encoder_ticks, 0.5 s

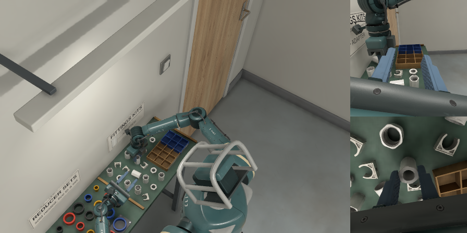R joints 83 31 -100 79 -93 76 -127, 530 -171 51, 0 -1 -100, -9 -100 1, 30. L joints 41 39 -58 96 -36 45 74, 441 0 175, -1 -100 0, -96 1 -26, 44. Torso joints 476. Base. Camera -111 683 1764, 29 -55 -78, -83 -55 8
2995,2405,909,2945,986,2910,608,30,2514,2494,1385,3135,1638,2558,2895,44,476,0,0,2048

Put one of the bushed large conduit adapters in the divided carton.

3029,2422,924,2973,1005,2947,619,25,2514,2494,1385,3135,1638,2558,2895,44,476,0,0,2048
